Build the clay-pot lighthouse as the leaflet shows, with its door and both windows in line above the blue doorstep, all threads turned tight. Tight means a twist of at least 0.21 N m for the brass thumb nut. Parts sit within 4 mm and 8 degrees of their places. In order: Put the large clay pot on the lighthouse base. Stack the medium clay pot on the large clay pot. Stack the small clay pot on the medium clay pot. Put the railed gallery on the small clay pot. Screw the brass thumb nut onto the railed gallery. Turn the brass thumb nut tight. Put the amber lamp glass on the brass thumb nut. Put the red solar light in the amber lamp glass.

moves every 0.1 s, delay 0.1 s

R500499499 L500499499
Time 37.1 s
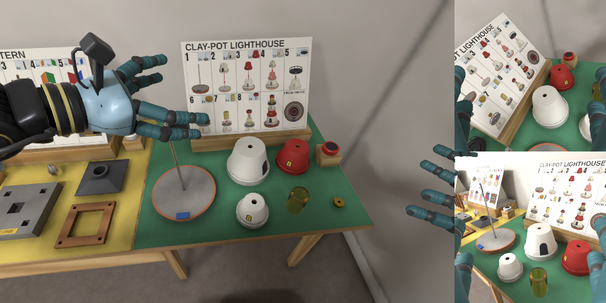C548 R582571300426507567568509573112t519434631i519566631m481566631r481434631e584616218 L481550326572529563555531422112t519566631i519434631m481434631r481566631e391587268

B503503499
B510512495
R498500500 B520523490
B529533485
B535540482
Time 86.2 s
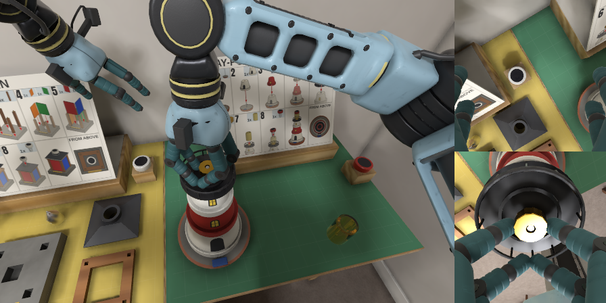C548 R491572304498599486595497469024t519481631i519520631m481507627r481493627e566539305 L442564350514591540594500466112t518564631i519436631m481436631r481564631e389549278

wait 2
R498500501501524500500e504493498
R495500503501548500500
R494500505501566500500
R495500507500573500500e511486495
R496500509500575500500e511484494
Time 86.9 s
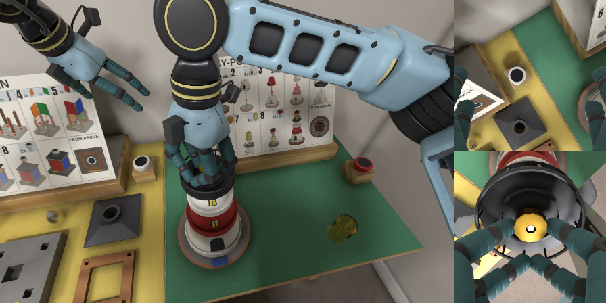C548 R489572305492599490567498426024t518481631i519520631m481507627r481493627e568536304 L442564350514591540594500466112t518564631i519436631m481436631r481564631e389549278

R499499510500576501500e510482493
R501499510500576501500e509482492
R504499510500576501500e507481491
R505499509500575501500e504480491
R508500508500575500500e500480491
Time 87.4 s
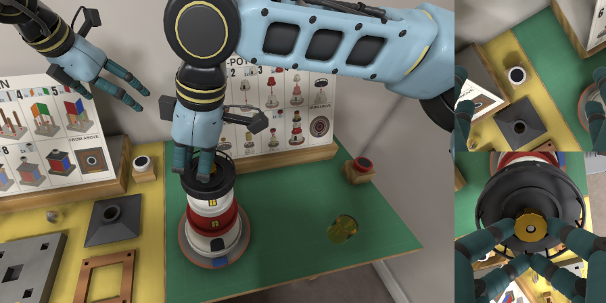C548 R489572310487599503466498406024t518481631i519521631m481507627r481493627e572528300 L442564350514591540594500466112t518564631i519436631m481436631r481564631e389549278

R509500506501575500500e499479490
R511500505501576500500e497478489
R512499502501576500500e495479489
R512499500501576501500e493479489
R512500498501575501500e491480489
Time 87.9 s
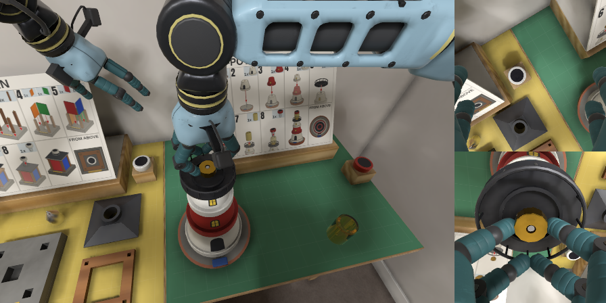C548 R493572313496599514401498487024t518481631i519521631m481507627r481493627e570519296 L442564350514591540594500466112t518564631i519436631m481436631r481564631e389549278

R512500496500575501500e489481489
R510500493500575500500e488482488
R509500491500576500500e487483488
R507499490501576500500e487484488
R505499489501576500500e488485489
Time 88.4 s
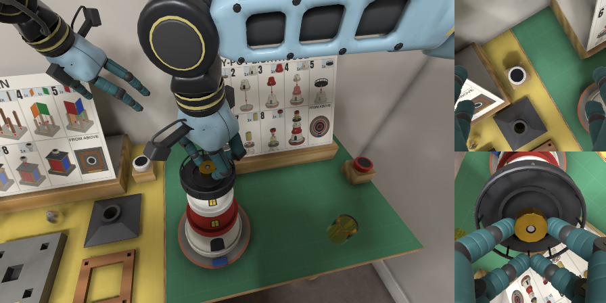C548 R497572310510599510442498582024t518481631i519521631m481507627r481493627e566511291 L442564350514591540594500466112t518564631i519436631m481436631r481564631e389549278

R503500489501575500500e488486489
R500500488501575500500e489487489
R498500489501576500500e490487488
R496500490500576500500e491488488
R494500491500576500500e495494494
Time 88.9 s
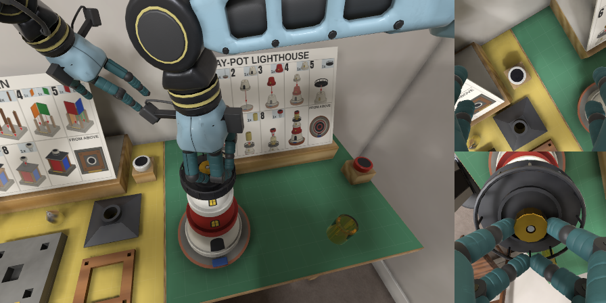C548 R497573306514599496545497589024t518481631i519521631m481507627r481493627e561505286 L442564350514591540594500466112t518564631i519436631m481436631r481564631e389549278

R493500493501572500500e498496495
R495500496501551500500e499498497
R498499498500528500500
hold
hold
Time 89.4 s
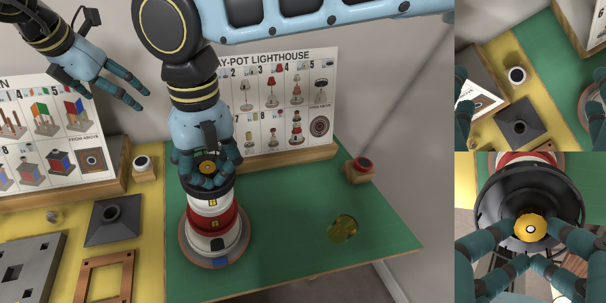C548 R494572304507599488595497532024t518481631i519520631m481507627r481493627e561504284 L442564350514591540594500466112t518564631i519436631m481436631r481564631e389549278

hold
hold
Rt500494500i500504500
R501500499
Rt500495499
Rt500494500i500504500
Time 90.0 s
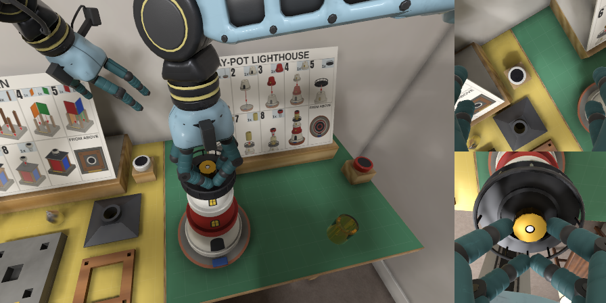C548 R494572304507599487595497531031t518476631i519523631m481507627r481493627e561504284 L442564350514591540594500466112t518564631i519436631m481436631r481564631e389549278

Ri500505500
hold
Rt500499500
hold
hold
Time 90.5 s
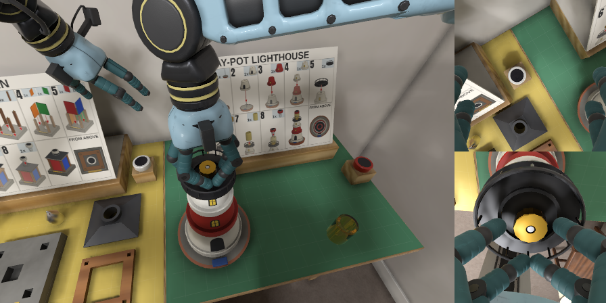C548 R494572304507599488595497531041t518471631i519528631m481507627r481493627e561504284 L442564350514591540594500466112t518564631i519436631m481436631r481564631e389549278

R505500500500476500500
R507499502500452500500e503509510
R509499504500434500500e505512513
R508499506500428500500e506513513
R507500508500426500500e507514513
